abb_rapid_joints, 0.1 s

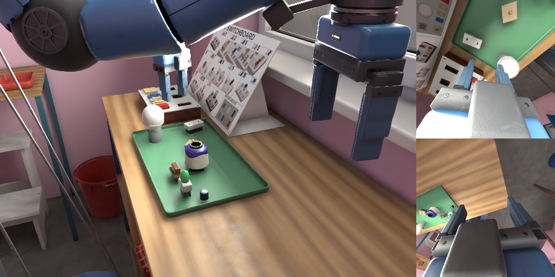R joints 9 26 89 0 -114 -9, 569 -295 279, 0 0 -100, 0 -100 0, 94. L joints 11 -4 101 0 -97 -64, 404 277 130, -1 0 -100, -80 -60 0, 50. Torso joints 831. Base. Camera 356 -625 457, 14 87 -46, 99 -17 -2
T_ROB_R: MoveAbsJ [9.2,25.9,88.6,0.0,-114.5,-9.2], vmax, fine, tool0;
T_ROB_R: g_MoveTo 94.0;
T_ROB_L: MoveAbsJ [10.7,-4.0,101.1,-0.1,-97.4,-63.8], vmax, fine, tool0;
T_ROB_L: g_MoveTo 49.7;
Set_torso [830.9];
Set_base [0.0,0.0,0.0];

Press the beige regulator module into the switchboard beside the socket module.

T_ROB_L: MoveAbsJ [0.9,-2.2,97.7,0.2,-95.7,-41.3], vmax, fine, tool0;
Set_base [0.2,0.2,0.0];
